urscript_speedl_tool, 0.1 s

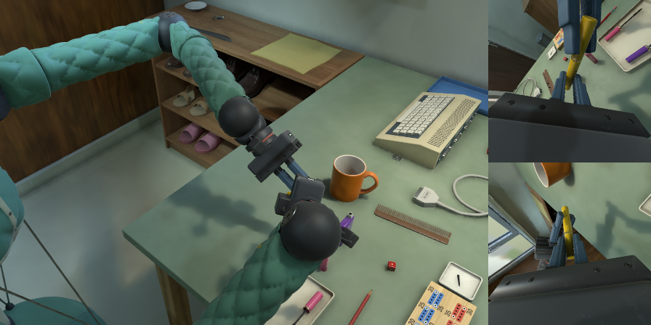R 98 576 573, 2 51 86, -25 84 -49, 15. L 125 608 621, 67 53 -51, -66 74 -10, 15. Camera 759, 0 65 76, 100 1 0

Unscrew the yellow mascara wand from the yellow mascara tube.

speedl(in_tool([-0.001, -0.004, -0.002, -0.99, 0.01, -1.67]), a=5) # right
rq_move(255) # right
speedl(in_tool([0.000, 0.000, 0.000, 0.00, 0.00, 0.00]), a=5) # left
rq_move(255) # left
